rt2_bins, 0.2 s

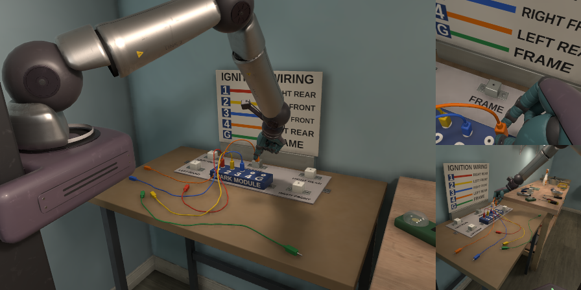R 668 -150 107, 4 46 -89, 99 -11 -1, 2, tips 15 33 124, 16 56 126, 6 45 63, -10 43 56, -22 42 51. Base. Camera -294 -489 503, 84 43 -33, 44 -90 -5

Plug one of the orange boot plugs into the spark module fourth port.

0 130 133 118 153 127 134 255 128 128 128 128 128 128 128 128 128 128 128 128 128 128 128 128 128 128
